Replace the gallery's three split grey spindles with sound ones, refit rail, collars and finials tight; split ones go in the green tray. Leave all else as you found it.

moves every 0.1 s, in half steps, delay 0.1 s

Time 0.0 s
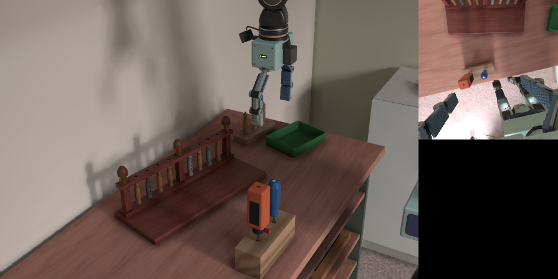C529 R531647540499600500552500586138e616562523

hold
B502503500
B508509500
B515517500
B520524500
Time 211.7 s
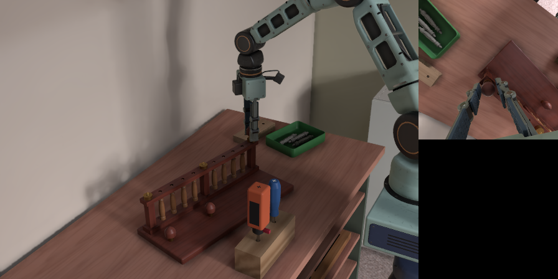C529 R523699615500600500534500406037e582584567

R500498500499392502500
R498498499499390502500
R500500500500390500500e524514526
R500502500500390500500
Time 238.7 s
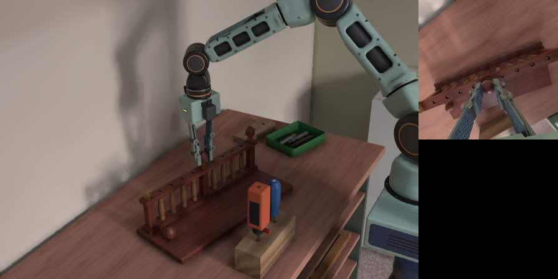C529 R488698579500600500584500554026e568593569

R498506503503612499500e487488474
R500506504501612498500
R500506504501614498500
R501506503501610498500
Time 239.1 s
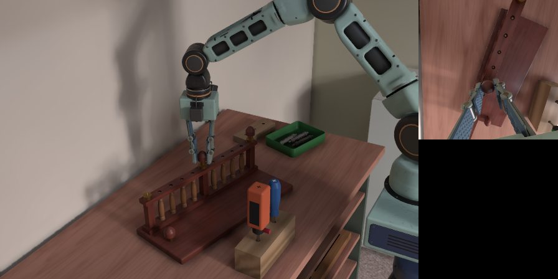C529 R487698579500600499596500473026e565590563

R502506504501612498500e487492474
R502506504501610498500
R503506502501604498500
R503506502501568498500
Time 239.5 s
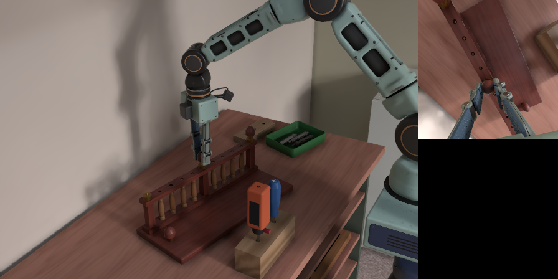C529 R487698579499600499545500411026e563588557

hold
hold
hold
R504506500501500498511
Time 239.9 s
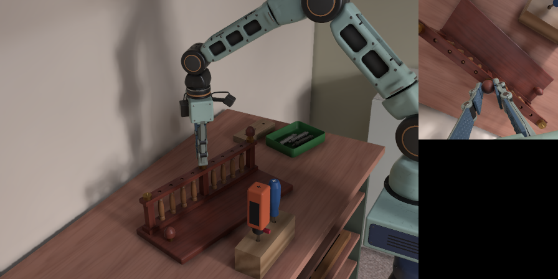C529 R487698579499600500518500402026e561587554

hold
hold
hold
R500500500500476500500
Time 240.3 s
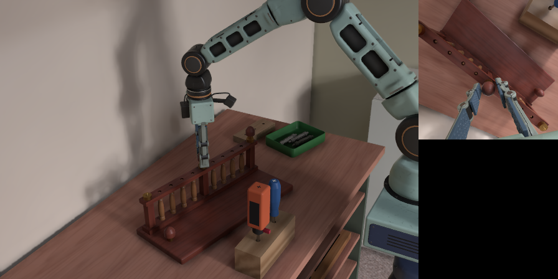C529 R488699579500600500517500402037e561587554

R499500502500432500500e507508523
R499500502498402499500
R500498500498390499500
R498498499500390500500
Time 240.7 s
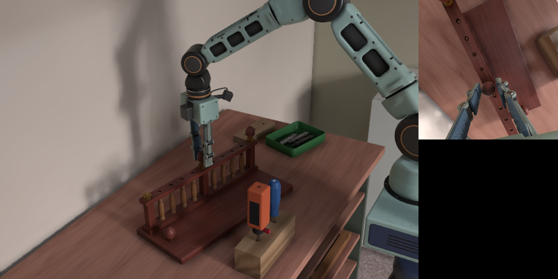C529 R488699579501600500567499425037e563589558

R498500499500392500500e512512530
R500500500499390502500
R499500502497390501500
R498500499498390499500
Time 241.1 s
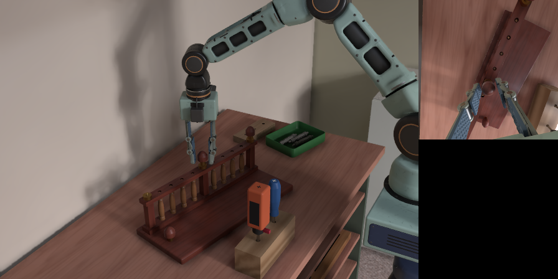C529 R488698579500600500600500499037e566591564

R497500501500390500500e511518529
R500500500500390500500
R502500501500392500500
R500500500500390500500e511520529
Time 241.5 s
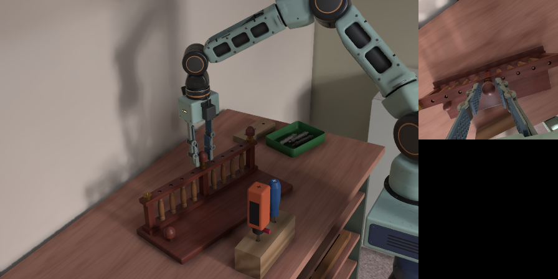C529 R487698579500600500567500574037e568594570

R500500500500390500500
R500500500498392499500
R498500499500390500500e510524527
R500500500500390500500
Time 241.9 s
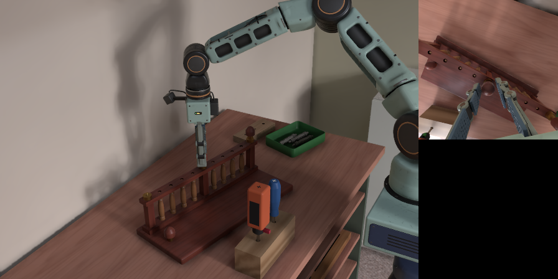C529 R487698579500600500491500600037e570599575

R500500500500390500500
R500500500500390500500e506526525
R500500500500392500500
R502500501500390500500
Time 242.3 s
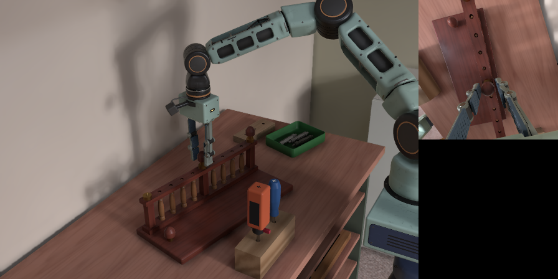C529 R487698579500600500420500560037e572604581

R498500499500388500500e504528521
R498500499500390500500
R500500500501390498500e503530518
R500500500500390500500
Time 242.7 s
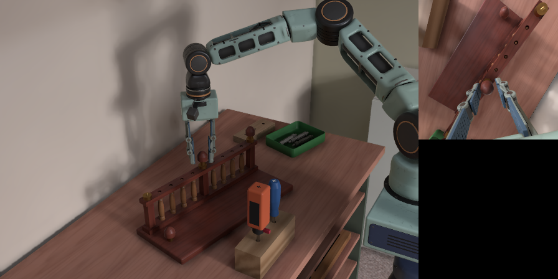C529 R487698579499600500402499480037e573609585

R500500500500390500500
R500500500500388500500e503526515
R500500500500388500500
R500500500500416500500
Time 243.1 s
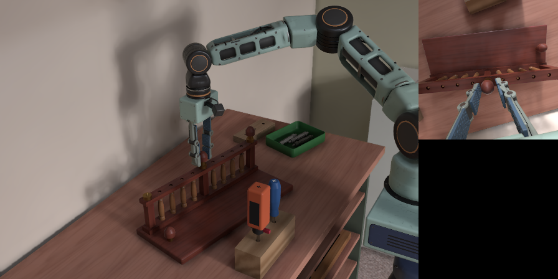C529 R487698579500600500449500414037e574615589

R500500500500460500500
hold
R500500500500500500500
R500500500500500500486
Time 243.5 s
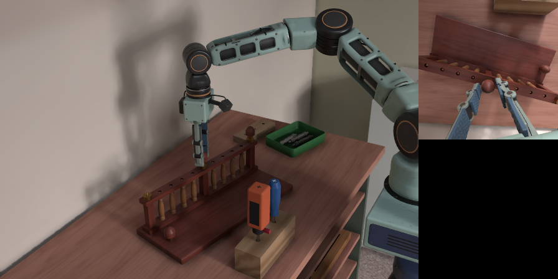C529 R487698579500600500475499403037e574617590

hold
hold
hold
hold
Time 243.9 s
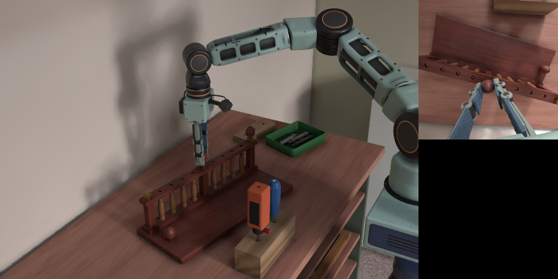C529 R487698579500600500476499403027e574617590

R500500500500500500495
R500500500500526500500
R500500500500570500500e499490495
R500502500500600500500
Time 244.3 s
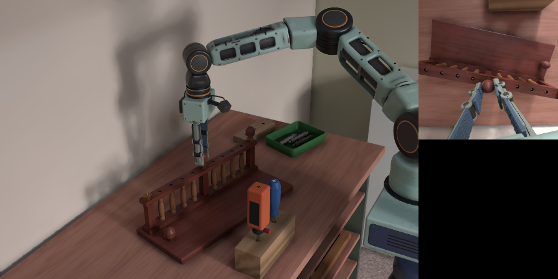C529 R487698579500600500461500408027e574617590

R500502500500608500500
R499502497500610500500e496476486
R499502497500610500500
R499502497500610500500
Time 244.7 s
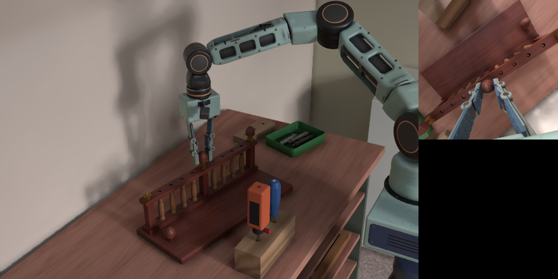C529 R488698580500600500406500466027e574612587

R498502496500610500500e494478483
R498502496500610500500
R497502498500608500500
R497502498500610500500e491478479
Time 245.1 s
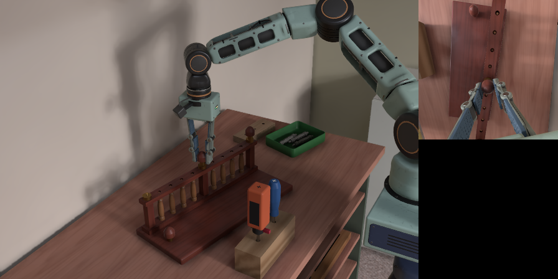C529 R488698580500600500412500547027e573606583

R497502498500610500500
R496502500500608500500
R496504500500610500500e490480478
R496504500500612500500
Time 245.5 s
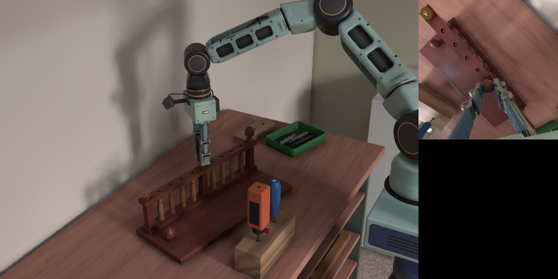C529 R488698579500600500475500597027e571601578

R497504501502610501500
R499504502502610501500e491482476
R498504503500610500500
R498504503501610498500
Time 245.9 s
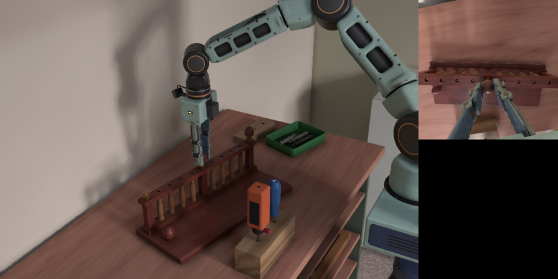C529 R487698579500600500555500583027e569596573

R500504504503610499500
R500504504503610499500e489484475
R501504505501610498500
R501504505501610498500
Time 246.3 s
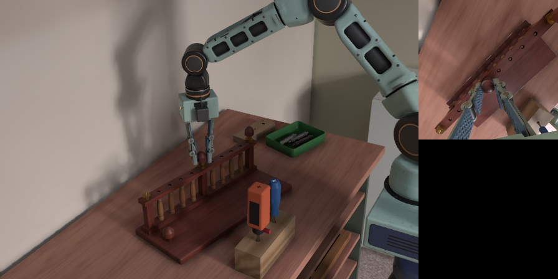C529 R487698579500600499599500514027e566593567

R502504504501610498500
R502504504501608498500e489490475
R504506505501608498500
R505506503502612497500
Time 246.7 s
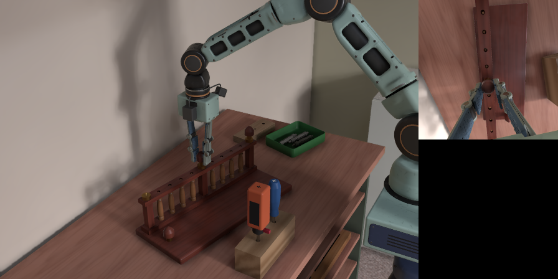C529 R487698579499600499577500436027e564590561

R505506503502610497500e486494473
R506506501501586498500
R506506501501540498500
hold
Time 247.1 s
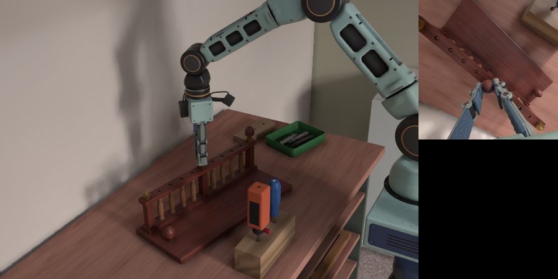C529 R487698579499600500518500402027e562588555

hold
R504506500499498497510
hold
R502502501500500500500
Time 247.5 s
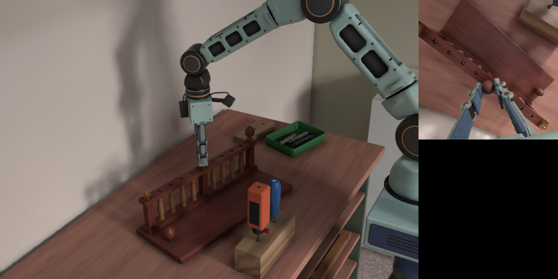C529 R487699580500600499517499401034e561588555

hold
R500498500500492500500
R498500499500452500500
R498502499500412500500
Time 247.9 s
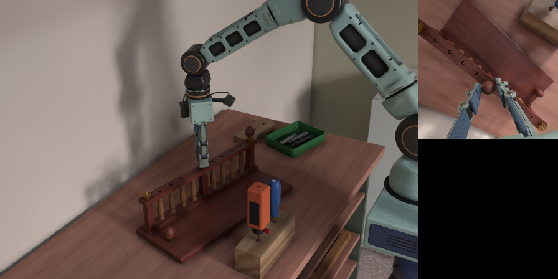C529 R487699579500600499524499403037e561588555

R500500500500394500500e512510528
R500500500500390500500
R499500502500390500500
R500500500500390500500e512514530
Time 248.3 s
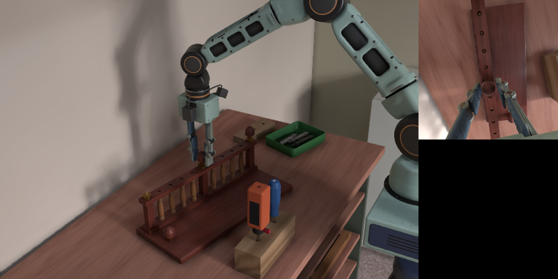C529 R487699579500600500586500449037e563590560

R500500500498388499500
R499500502498388499500
R497500501499392502500
R500500500499390502500e514516531
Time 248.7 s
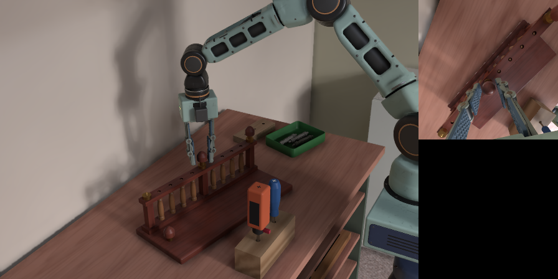C529 R487698580500600500595500531037e566593566

R502500501500392500500
R500500500500392500500
R499500497500390500500e509522528
R500500500500390500500
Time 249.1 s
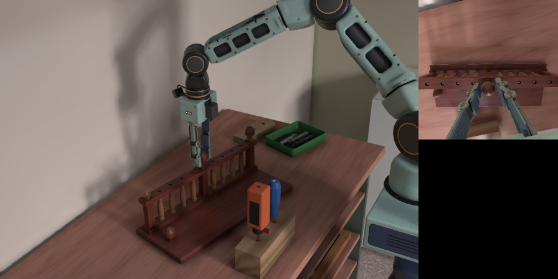C529 R487698579500600500541500591037e569596572

R501500503500392500500
R500500500500390500500e508524526
R498500499501390498500
R500500500501390498500
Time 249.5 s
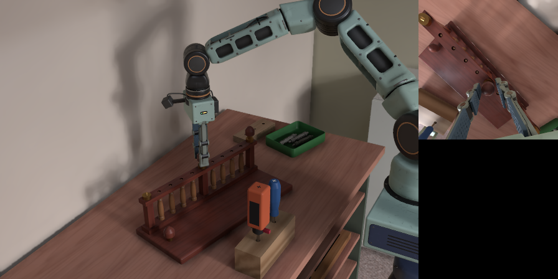C529 R487698579500600500460500591037e571601578

R498500499500392500500e508526526
R501500498498390499500
R502502501498392499500
R500500500500392500500e507526520
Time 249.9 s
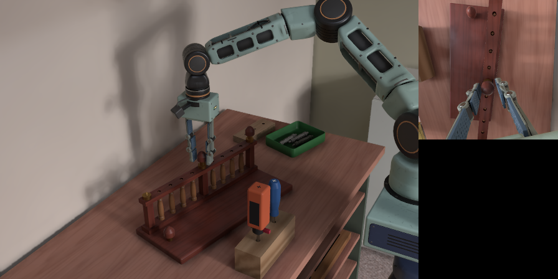C529 R487698579500600500405500532037e572607583

R500500500500390500500
R500500500500390500500
R498500499500390500500e504528516
R500500500500390500500
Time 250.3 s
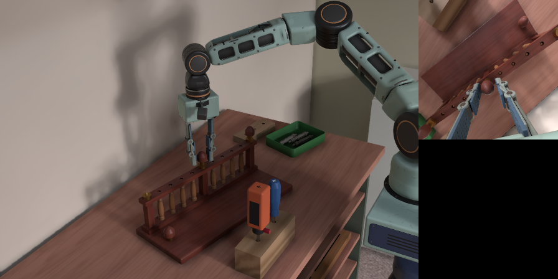C529 R487698579500600500413500451037e573612587

R499502502500390500500
R500500500500398500500e503522511
R501500498500436500500
R500500500500478500500
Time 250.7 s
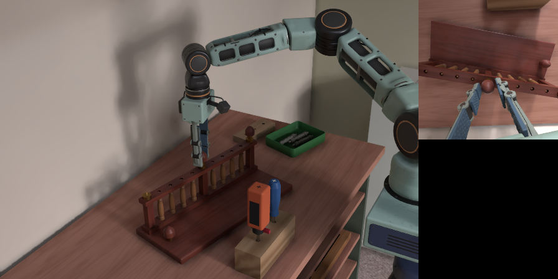C529 R487698579500600500472500404037e574618590

hold
R500500500500500500488
hold
hold
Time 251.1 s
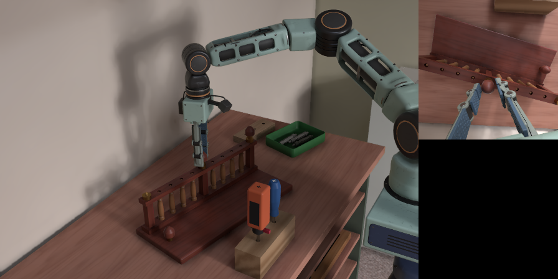C529 R487698579500600500476500403035e574618590

hold
R500500500500508500500
R500502500500546500500
R500502500500586500497e498484492
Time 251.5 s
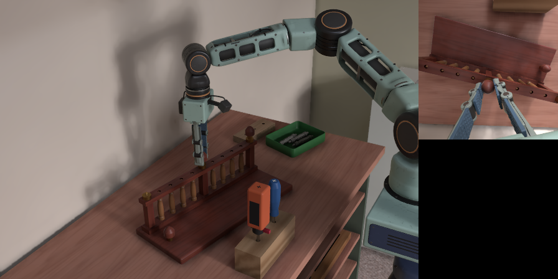C529 R487698579500600500469500405027e574618590

R500504500500602500500
R499506497500604500500e497480489
R499506497500606500500
R499508497500604500500
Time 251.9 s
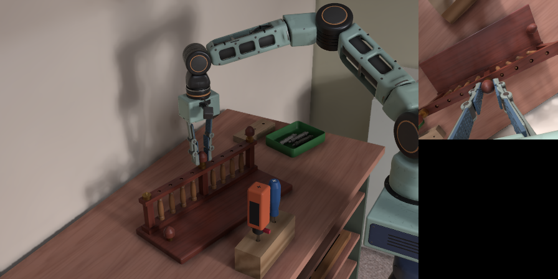C529 R487698580500600500412500453027e574614588

R498508496500606500500e493482484
R498508496500608500500e493482484
R495508497500604500500e491480483
R495508497500606500500e490480481
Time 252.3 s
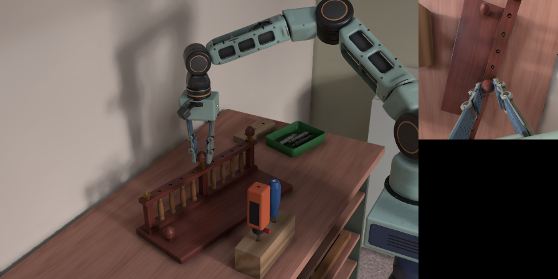C529 R487698580500600501405500531027e573608584

R497508498500606500500e493480480
R497508498499604502500e490480481
R497508498500606500500e491478479
R496508500500604500500e490480478
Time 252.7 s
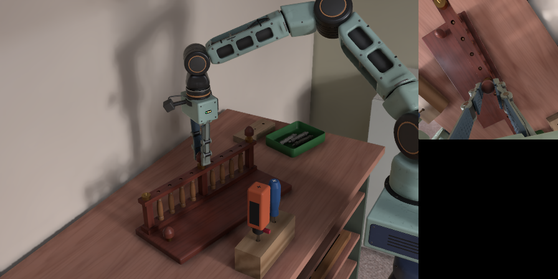C529 R487698579500600500456500590027e571603580

R496508500500606500500e491480476
R497508501500606500500e489480475
R497508501500606500500e489482475
R496510502502606501500e489484475
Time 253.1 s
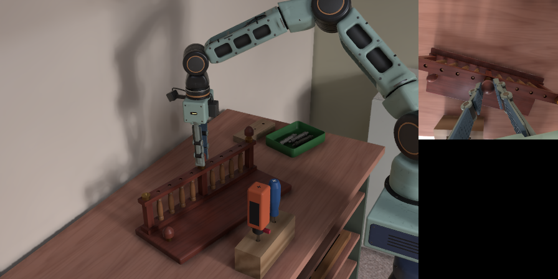C529 R487698579500600500535500594027e569598575

R498510503502606501500e489484475
R498510503500606500500e486486476
R498510503501606498500e486486476
R500508504501606498500e486488476
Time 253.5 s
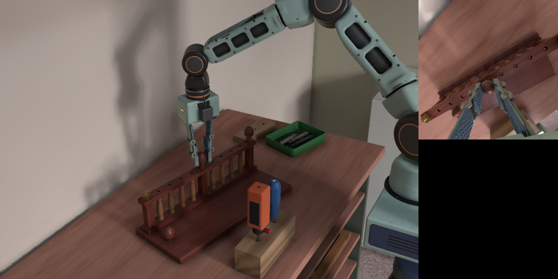C529 R487699579500600500592500540027e567594569

R501508503500608500500e487488474
R502506501500608500500e488488472
R501506498501606498500
R502504501501598498500
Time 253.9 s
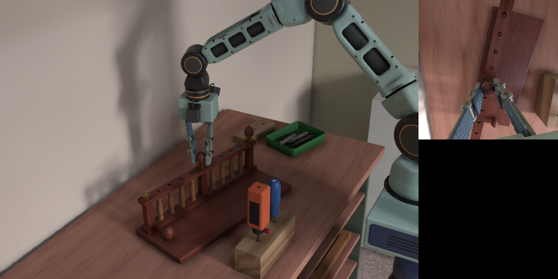C529 R487699579500600499592500462028e565592564

R502502501500562500500
R502502501500522500500
hold
hold
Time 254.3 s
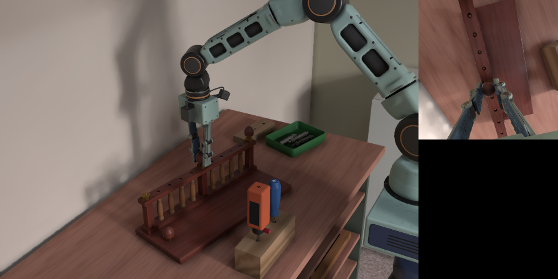C529 R487699580500600499572499430027e563590560

R500502500500500500490
R500502500500500500490
R500502500500500500490
hold
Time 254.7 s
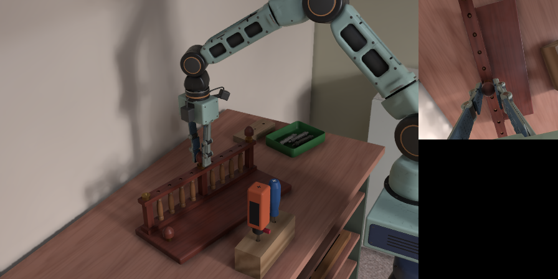C529 R487699580500600499572499430026e563590560

hold
R500508500
R500512500500506500500
R500514500500534500500e495502497
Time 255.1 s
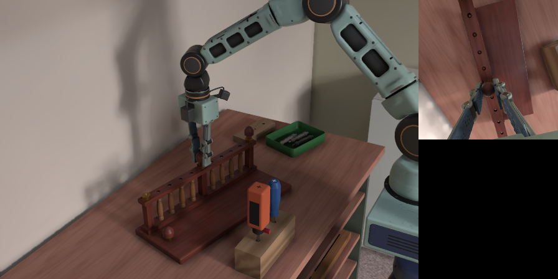C529 R487699580500600499572499430026e563590560

R500514500501568498500e493498489
R500514500501582498500e489498482
R500512500500580500500
R502512501500552500500
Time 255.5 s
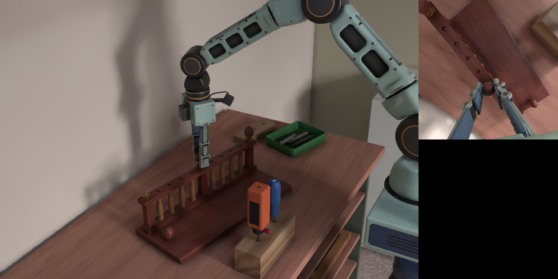C529 R487700579500600500533500406026e561589557

hold
R500512500501508498500
hold
hold
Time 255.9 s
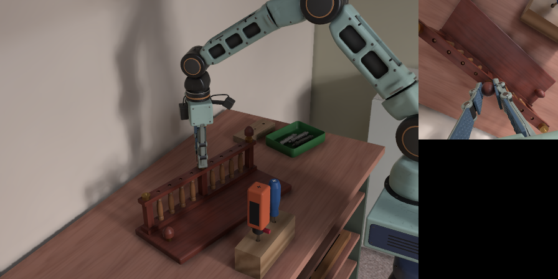C529 R487700579500600500518500402026e561589555

R502506501498500499500
R502502501498500499514
hold
R500500500
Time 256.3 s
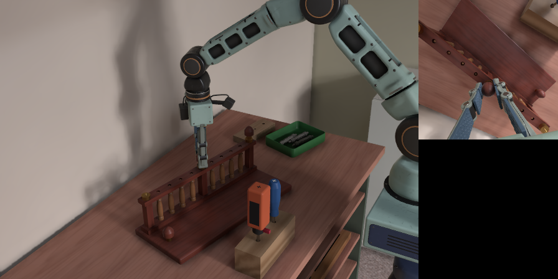C529 R487700579500600500518500402031e561589555

hold
hold
hold
R499474502500474500500
R500448500500446500500
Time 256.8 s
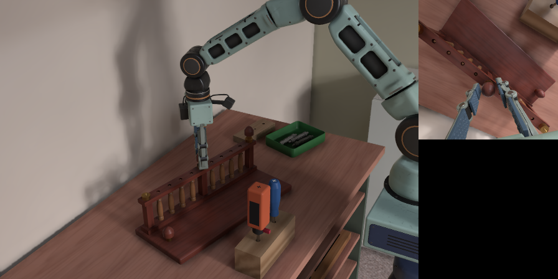C529 R487700579500600500518500402040e561589555

R499430497500424500500
R497434494500410500500e523488511
R493452489500400500500e517496515
R490478481498398499500e507504516
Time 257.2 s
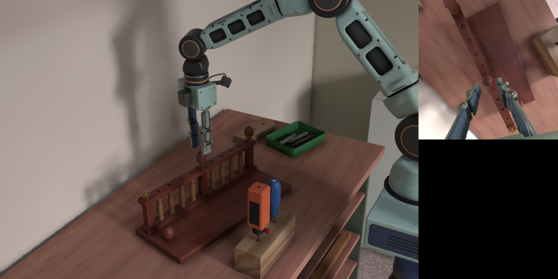C529 R486687579500600500566500425040e566585556

R488500472498400499500e498512515
R487512471500400500500e495514516
R487516471500400500500e493516517
R485516470500396500500e492518518
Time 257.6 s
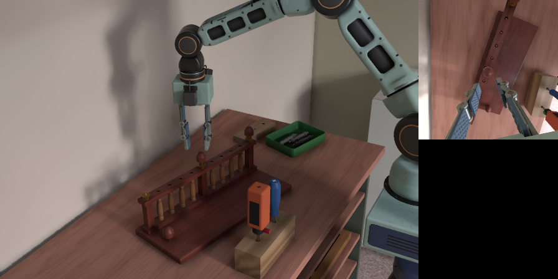C529 R484685574500600500600500492040e566587559

R485516470498398499500e492520518
R487516471498398499500e490522517
R487516471500398500500e490522517
R486516469500400500500e491522516
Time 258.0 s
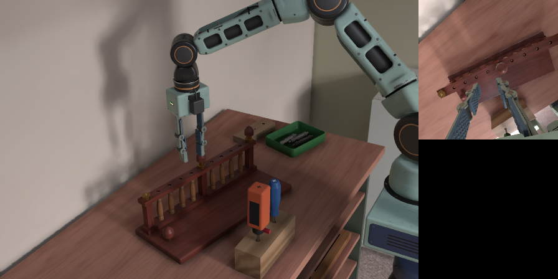C529 R481688567501600500576499565040e564592563

R486514469500400500500e488524516
R485514470498398499500
R487516471498400499500
R487516471500398500500
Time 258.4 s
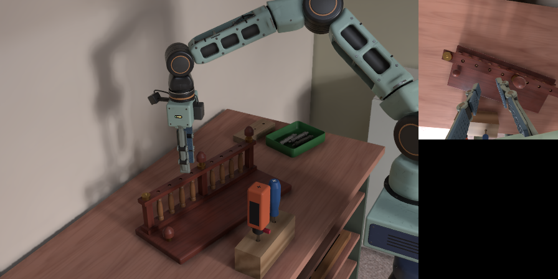C529 R478691560501600501509499600040e562597567

R486514469499398502500e488530516
R486514469499398502500e485534517
R487516474500400500500
R487516471500398500500
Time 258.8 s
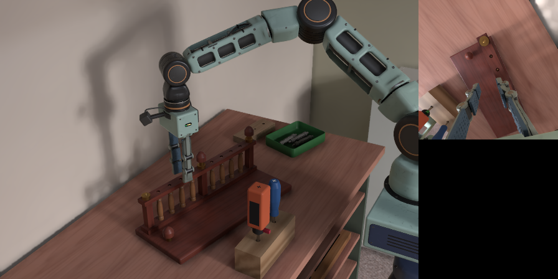C529 R475695554500600500436500577040e559603570

R486514469500398500500
R485514470500398500500e480534507
R485516470500398500500e480538507
R487516471500398500500e480534502
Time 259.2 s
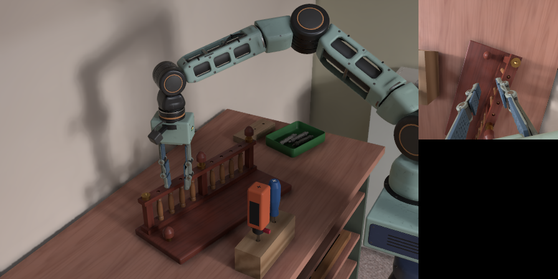C529 R472698547500600500400500510040e555610571

R488516470500398500500e479532500
R486514469500398500500e480530498
R485514470500398500500e480530495
R487516471500398500500e481530493
